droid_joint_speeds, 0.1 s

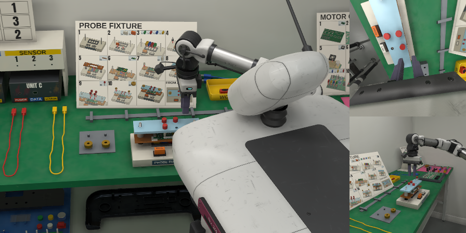R joints 60 108 -78 102 -69 97 -30, 713 -44 142, 0 1 -100, 97 -26 0, 22. Torso joints 506. Camera -642 568 1205, 74 -32 -60, -37 -93 3

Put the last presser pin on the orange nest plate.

[0.33, -0.07, 0.04, -0.10, -0.07, 0.09, -0.42, 0.80, 0.000]
